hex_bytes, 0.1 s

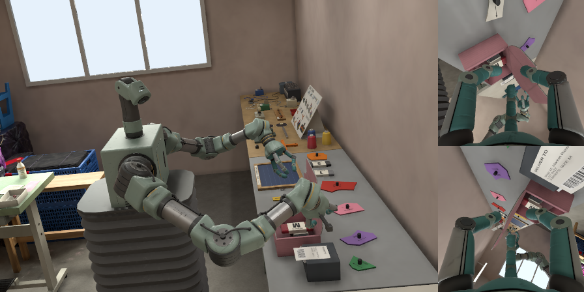R 261 717 1311, 30 65 70, -95 12 30, 53, tips 0 -28 146, 33 19 147, -33 19 147. L 216 734 1720, 40 69 -60, 91 -24 33, 38, tips 0 27 146, 23 -13 146, -23 -13 147. Base. Camera 934, -3 32 95, 99 11 0

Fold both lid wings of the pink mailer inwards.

7EB7DF80D7DC7F283BB028008267F483881E7F47C881E7F47CF8AB8158947C579CB71800800800800800800800800800800800800
